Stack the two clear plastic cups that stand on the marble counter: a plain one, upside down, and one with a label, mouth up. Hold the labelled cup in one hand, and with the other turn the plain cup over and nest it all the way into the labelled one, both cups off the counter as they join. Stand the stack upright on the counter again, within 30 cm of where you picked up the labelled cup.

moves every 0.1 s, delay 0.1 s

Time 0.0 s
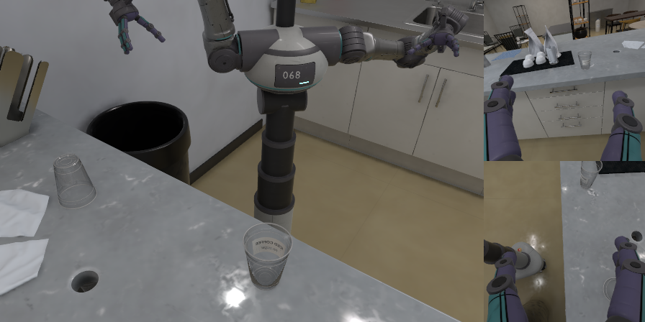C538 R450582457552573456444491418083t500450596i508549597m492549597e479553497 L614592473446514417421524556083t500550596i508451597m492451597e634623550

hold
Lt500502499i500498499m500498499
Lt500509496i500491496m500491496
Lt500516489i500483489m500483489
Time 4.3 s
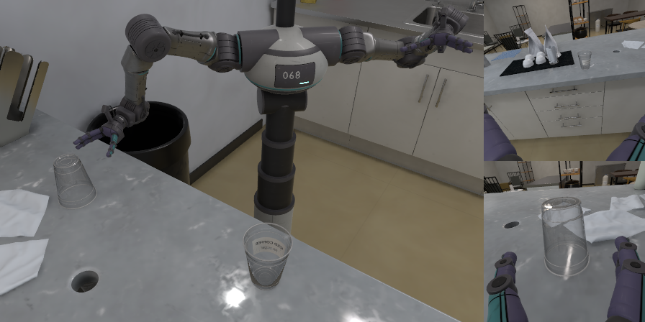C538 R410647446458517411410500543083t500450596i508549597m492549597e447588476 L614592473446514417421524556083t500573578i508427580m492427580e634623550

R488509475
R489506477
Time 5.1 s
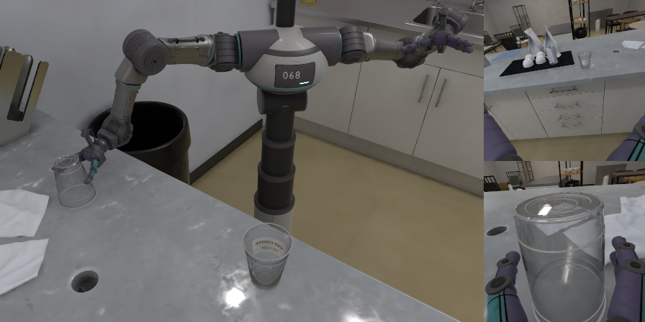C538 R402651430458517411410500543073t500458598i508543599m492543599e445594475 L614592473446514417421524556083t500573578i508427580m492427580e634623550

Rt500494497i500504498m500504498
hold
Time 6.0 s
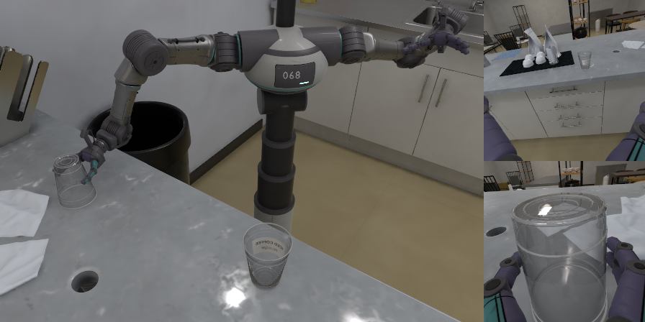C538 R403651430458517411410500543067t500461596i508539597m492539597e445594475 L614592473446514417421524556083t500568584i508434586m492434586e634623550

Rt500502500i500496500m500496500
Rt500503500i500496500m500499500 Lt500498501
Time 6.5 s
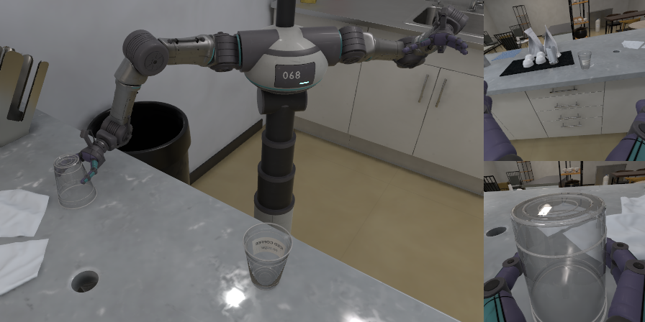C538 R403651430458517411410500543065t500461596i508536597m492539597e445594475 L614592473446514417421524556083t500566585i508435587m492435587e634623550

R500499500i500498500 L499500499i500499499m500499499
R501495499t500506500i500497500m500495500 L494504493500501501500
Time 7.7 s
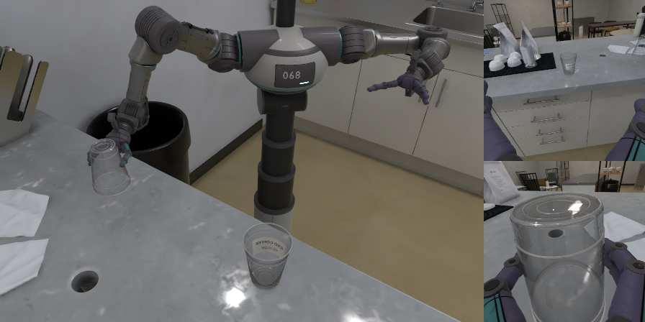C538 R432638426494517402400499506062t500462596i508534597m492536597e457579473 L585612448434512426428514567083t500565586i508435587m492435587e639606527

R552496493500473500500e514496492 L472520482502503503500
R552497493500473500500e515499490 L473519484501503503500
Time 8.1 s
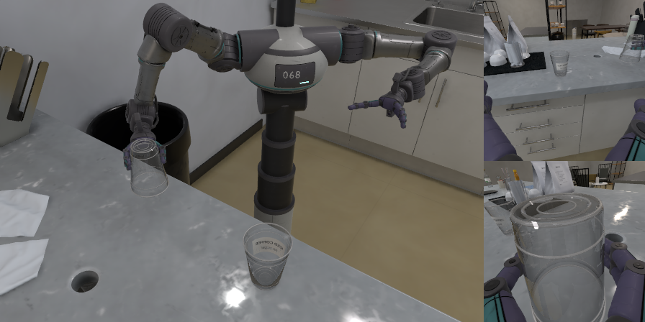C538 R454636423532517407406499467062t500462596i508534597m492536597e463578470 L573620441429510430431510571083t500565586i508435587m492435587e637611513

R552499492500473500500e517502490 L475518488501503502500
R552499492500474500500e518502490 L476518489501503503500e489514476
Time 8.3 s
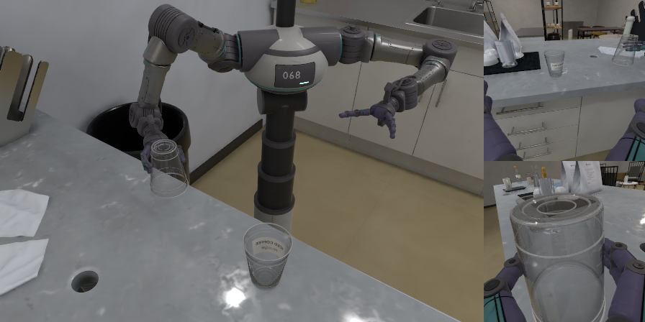C538 R466636422550517415414499449062t500462596i508534597m492536597e467578467 L568624438427509432433509573083t500565586i508435587m492435587e635615507

R552500492500475500500e520503490 L477518490501503503500
R552500493500476500500e521504490 L476519490502504503500
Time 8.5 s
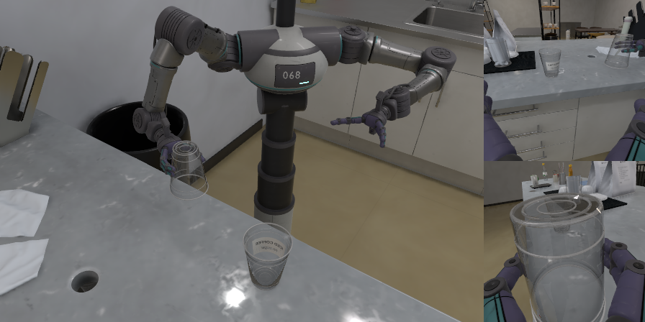C538 R477636420565517426425499434062t500462596i508534597m492536597e471579465 L564627436426508433434507575083t500565586i508435587m492435587e633618503

R552500492500478500500e523505490 L477519491502504502500
R552500492500480500500e525506490 L479519492501504502500
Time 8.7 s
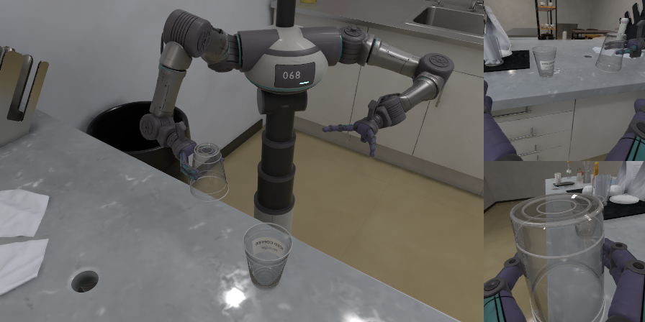C538 R486636419575517436435499424062t500462596i508534597m492536597e473579464 L559631434424508435435505576083t500565586i508435587m492435587e631620500

R552501493500481500500e525507491 L480519492501503502500
R548501493500484499500e523507493 L481519493501503503500
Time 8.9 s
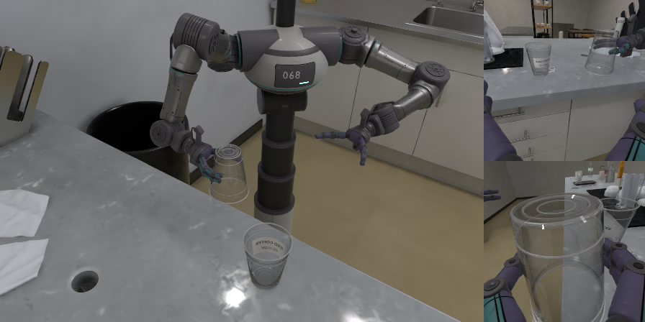C538 R500636417585517450450499414062t500462596i508534597m492536597e481581461 L554636432422507438438502578083t500565586i508435587m492435587e626627496

R544500494500487499500e521507495 L483517495501503502500
R538500495500491500500e519505497 L486516497501502501500
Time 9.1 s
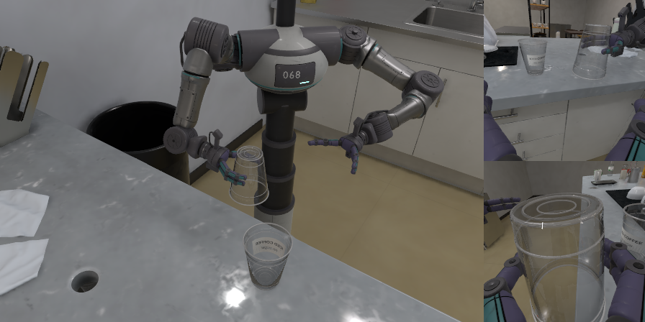C538 R510636416590517460460500408062t500462596i508534597m492536597e486583460 L550640430420506440440500580083t500565586i508435587m492435587e623633495

R532500496500495500500e517503498 L488513497
R524500497500497500500 L490511498
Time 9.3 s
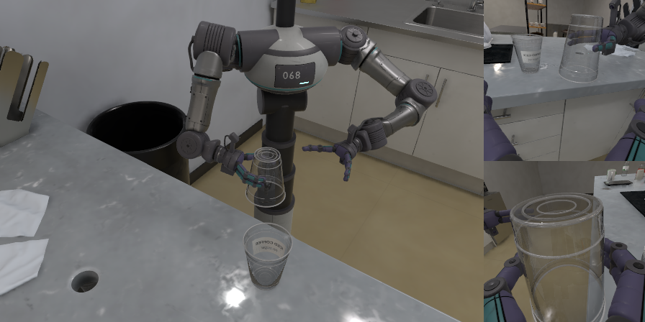C538 R516636415592517465465500406062t500462596i508534597m492536597e488583460 L547642430420506441441500580083t500565586i508435587m492435587e621635494

R518500498 L493508499
R510499499 L497505500
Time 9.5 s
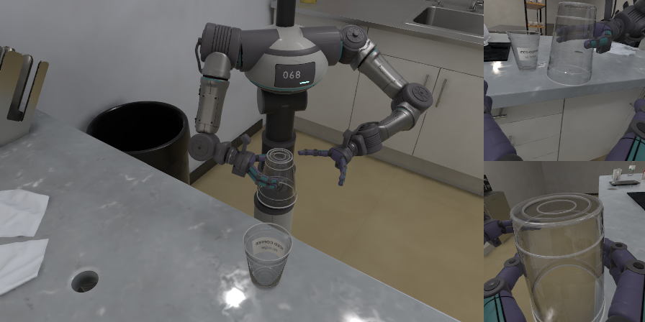C538 R523636415593517468467500406062t500462596i508534597m492536597e492584460 L545645429420506441441500581083t500565586i508435587m492435587e618638494

hold
hold
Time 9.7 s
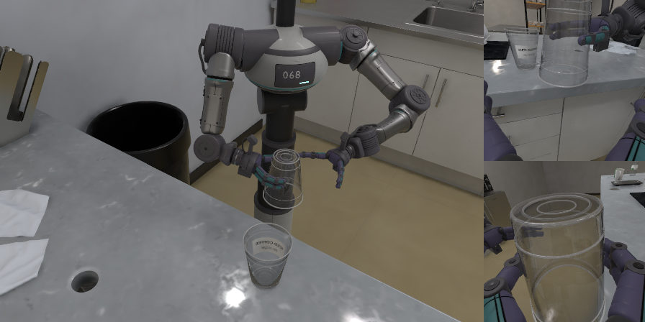C538 R525636415593517468467500406062t500462596i508534597m492536597e492584460 L544646429420506441441500581083t500565586i508435587m492435587e618639494

hold
R500500500
L498500499
L492502495
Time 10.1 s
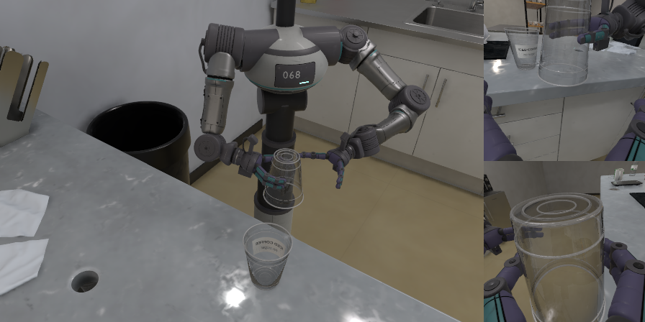C538 R525636414593517468467500406062t500462596i508534597m492536597e492584460 L544646429420506441441500581083t500565586i508435587m492435587e618639493

L485504489
L478505485499500501500
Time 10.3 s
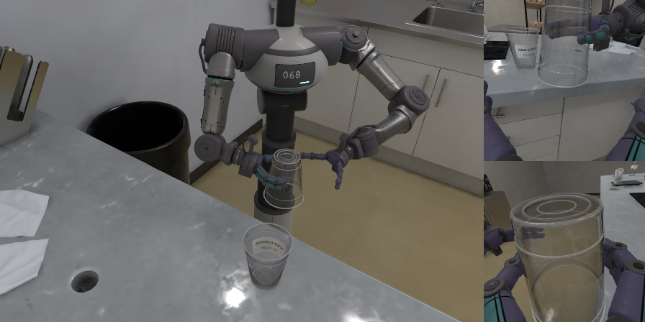C538 R525636415593517468467500406062t500462596i508534597m492536597e492584460 L543647428420506441441500581083t500565586i508435587m492435587e617639493

L475504483
L476503483
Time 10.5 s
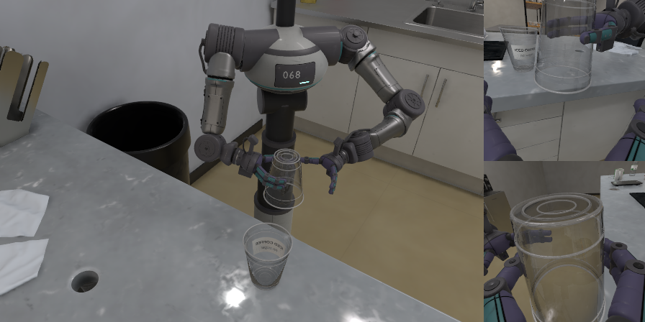C538 R525636414593517467467500406062t500462596i508534597m492536597e492584460 L539648425420505441441500581083t500565586i508435587m492435587e612641490

L478502484t500498502i500502502m500502502
L481501486t500495504i500505504m500505504
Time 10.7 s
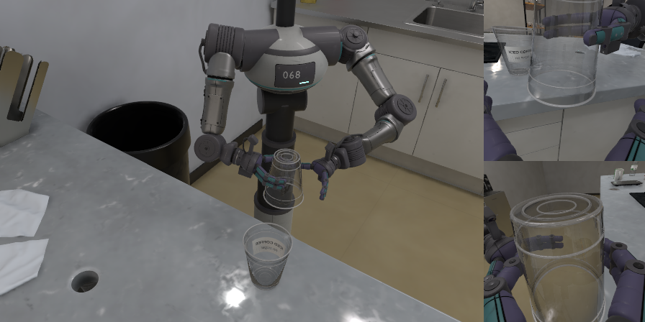C538 R525636414593517467467500406062t500462596i508534597m492536597e492584460 L533648421419504441441500581083t500565586i508435587m492435587e606643487

L484500489
L488500492t500496503i500503502m500503502
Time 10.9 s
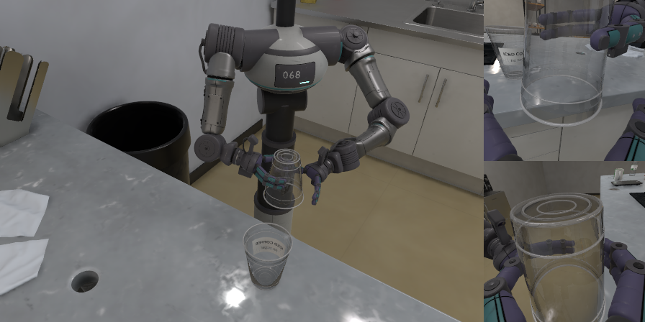C538 R525636414593517468467500406062t500462596i508534597m492536597e492584460 L528649417419504441441500581083t500562588i508438589m492438589e599644484

L491500494t500496503i500504502m500504502
L495500497t500498501
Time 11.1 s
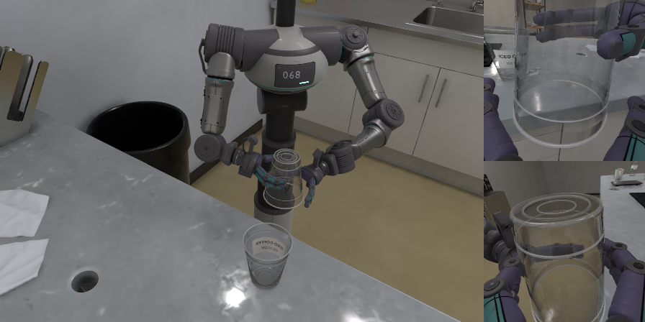C538 R525636414593517468467500406062t500462596i508534597m492536597e492584460 L526649416419504441441500581083t500560590i508439590m492439590e598644483

Lt500496503i500505503m500505503
Lt500499501i500502502m500502502
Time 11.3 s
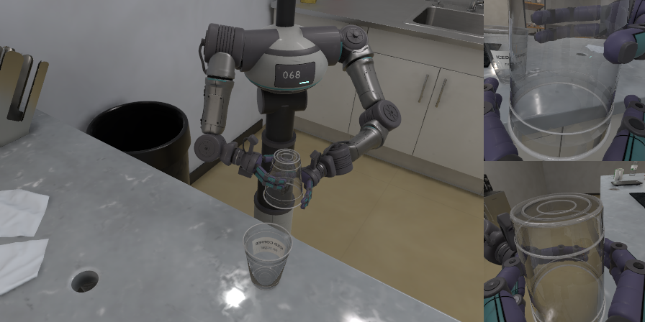C538 R525636414593517468467500406062t500462596i508534597m492536597e492584460 L525649415419504441441500581083t500558591i508442591m492442591e596644483

Lt500496502i500502501m500502501
hold
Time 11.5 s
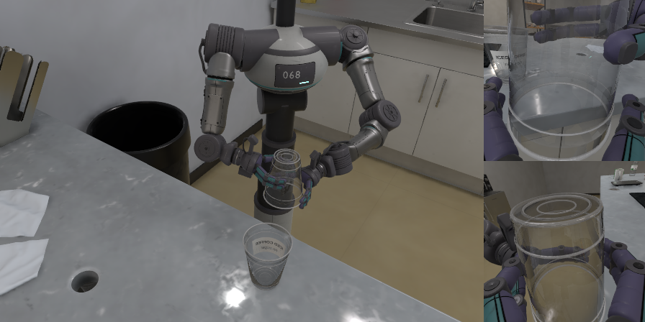C538 R525636414593517468467500406062t500462596i508534597m492536597e492584460 L525649415420504441441500581083t500557592i508444593m492444593e596644483

Lt500494503i500504502m500504502
Lt500496502
Li500503502m500503502
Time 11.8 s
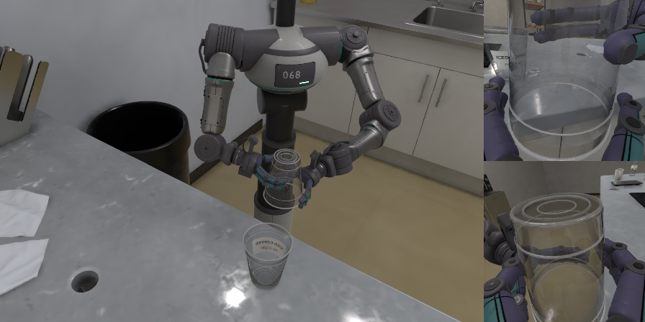C538 R525636414593517468467500406062t500462596i508534597m492536597e492584460 L525649415420504441441500581083t500553594i508446594m492446594e596644483

Lt500498501i500503502m500503502
Lt500498501i500503502m500503502
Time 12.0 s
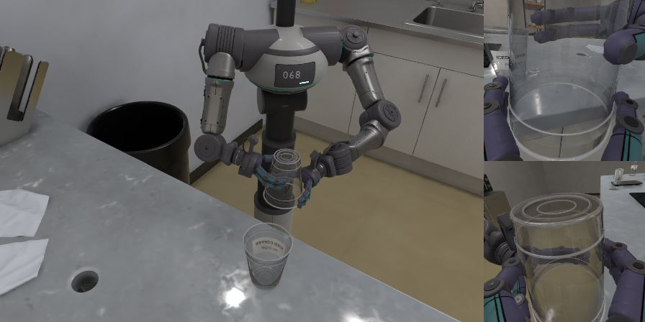C538 R525636414593517468467500406062t500462596i508534597m492536597e492584460 L525649415420504441441500581083t500551595i508448595m492448595e596644483

Lt500497501i500504502m500504502
Li500504501m500504501
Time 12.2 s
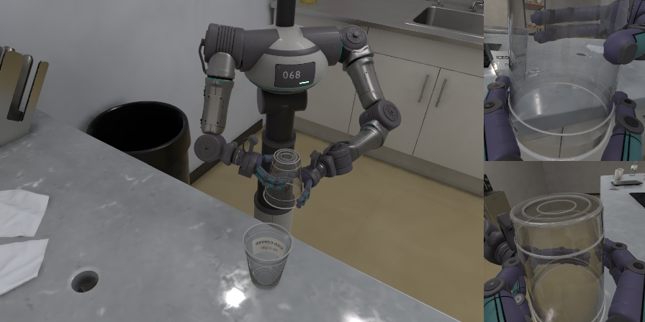C538 R525636414593517468467500406062t500462596i508534597m492536597e492584460 L525649415420504441441500581083t500550596i508449596m492449596e596644483

Lt500498500i500504501m500504501
Lt500495500i500505500m500505500
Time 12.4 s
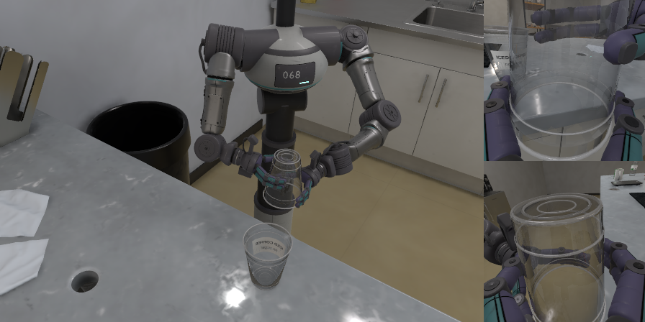C538 R525636414593517468467500406062t500462596i508534597m492536597e492584460 L525649415420504441441500581083t500548596i508453597m492452597e596644483

Li500505500m500505500
Lt500496500i500504500m500505500
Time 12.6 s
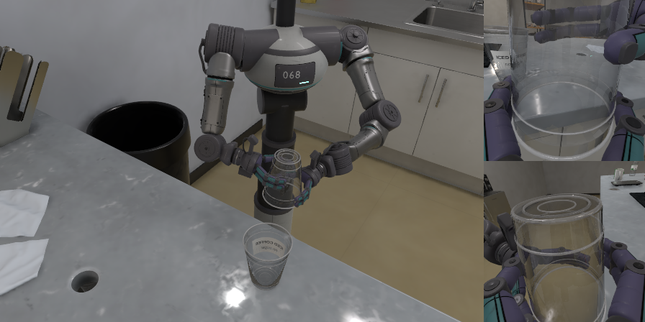C538 R525636414593517468467500406062t500462596i508534597m492536597e492584460 L525649415420504441441500581079t500545596i508455597m492454597e596644483

Lt500501500i500505500m500499500
Lt500498501i500502501m500503501
Lt500495502i500502501m500505502
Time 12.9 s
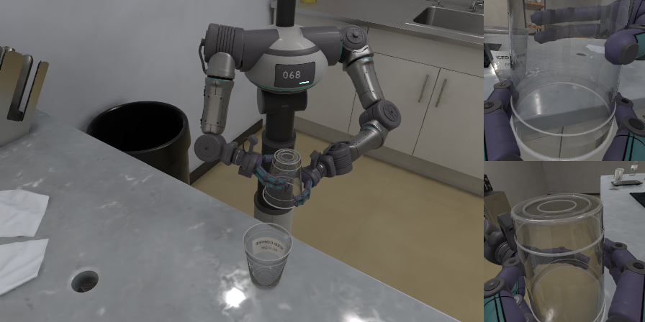C538 R525636415593517468467500406062t500462596i508534597m492536597e492584460 L525649415420504441441500581078t500545596i508457597m492455596e596644483

Lm500505501
Lt500495501i500504501
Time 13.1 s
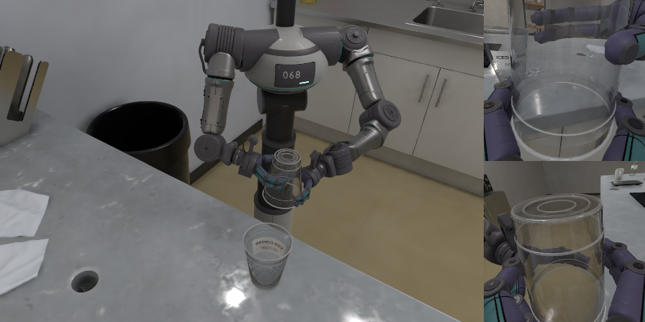C538 R525636414593517468467500406062t500462596i508534597m492536597e492584460 L525649415419504441441500581077t500544596i508457597m492455597e596644483

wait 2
Rt500502500i500498500m500498500
Rt500501500i500500501m500500501
Rt500499500i500501500m500501500
Ri500501500m500501500
Rt500499500i500501500m500501500
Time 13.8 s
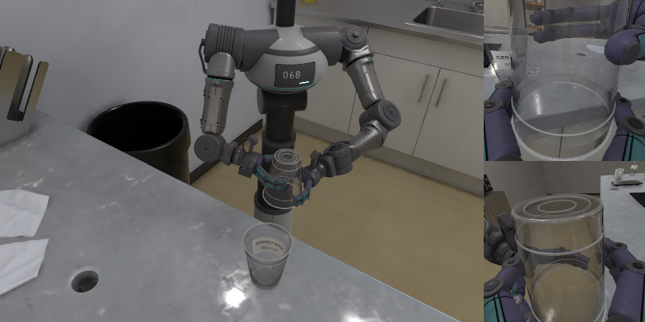C538 R525636414593517468467500406065t500460596i508535597m492537597e492584460 L525649415420504441441500581077t500544596i508457597m492456597e596644483

Rt500499500i500502500m500502500
Rt500495500i500505500m500505500
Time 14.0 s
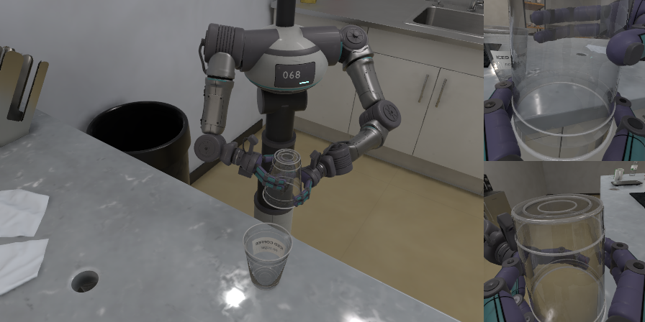C538 R525636414593517468467500406066t500460596i508536597m492538597e492584460 L525649415420504441441500581077t500544596i508457597m492456597e596644483

Rt500494500i500508500m500506500
Rt500497500
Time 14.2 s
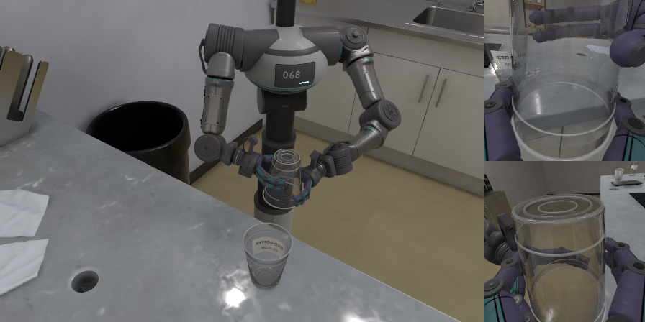C538 R525636414593517467467500406074t500456596i508540597m492542597e492584460 L525649415420504441441500581076t500544596i508457597m492456597e596644483

hold
hold
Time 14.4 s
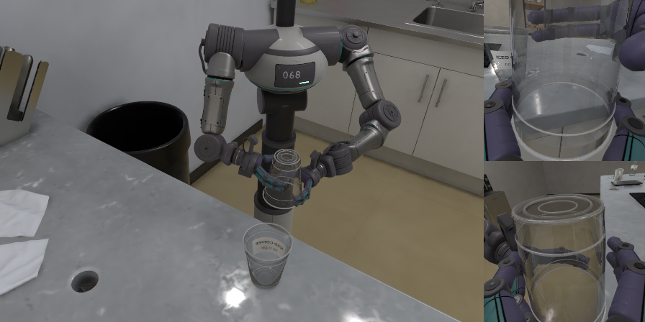C538 R525636414593517468467500406077t500455596i508544597m492544597e492584460 L525649415420504441441500581076t500544596i508457597m492456597e596644483

hold
R494498502t500497500i500503500m500502500
R483497506t500495500i500505500m500505500
R471495510500504499500
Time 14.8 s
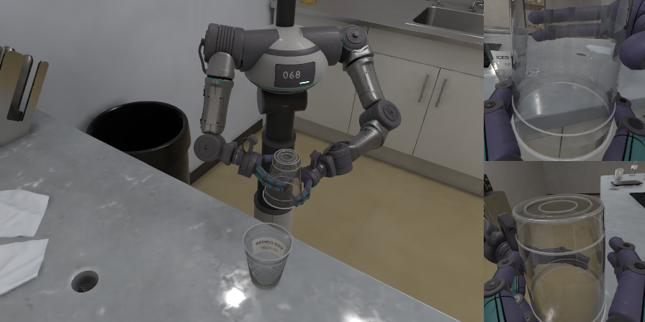C538 R523636415593517467467500406081t500454596i508546597m492546597e490583460 L525649415420504441441500581076t500544596i508457597m492456597e596644483

R463494513501512498500
R461495513502520497500t500499500i500501500e482486509
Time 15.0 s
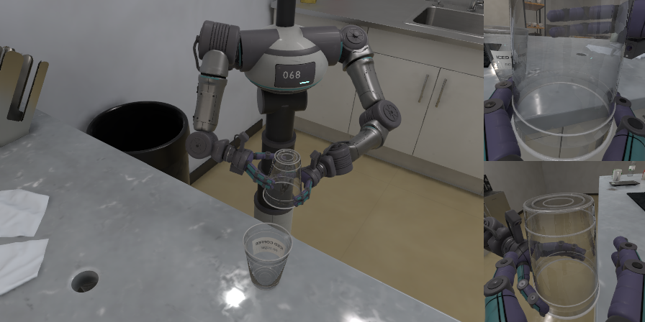C538 R518635417592516465465500406083t500451596i508549597m492549597e488582460 L525649415420504441441500581076t500544596i508458597m492456597e596644483

R462498510502526496500e483489509
R465501502501529496500e484493507
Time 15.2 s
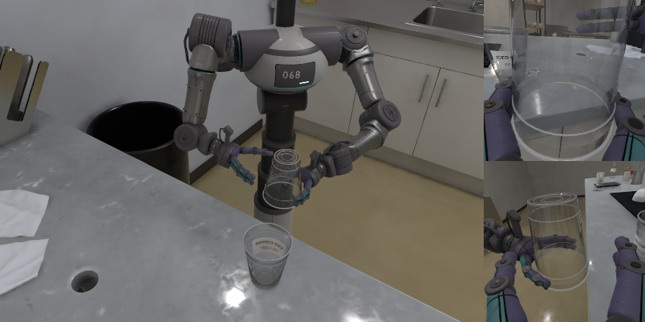C538 R509634419587515453452502412083t500450596i508549597m492549597e484579462 L525649415420504441441500581076t500544596i508458597m492456597e596644483

R467503494500530496500e486498504
R473506482500528499500
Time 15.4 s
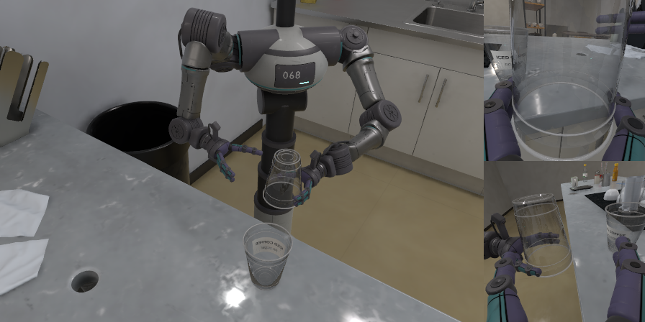C538 R502634419576513436435505424083t500450596i508550597m492549597e481577464 L525649415420504441441500581076t500544596i508458597m492456597e596644483

R483509467501524503500
R496510460501518505500
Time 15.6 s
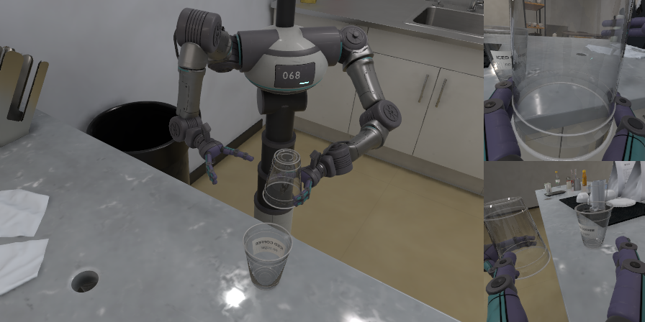C538 R494636414557513419418505443083t500450596i508550597m492549597e479578463 L525649415420504441441500581076t500544596i508458597m492456597e596644482

R509508462501511506500
R516507470501505504500
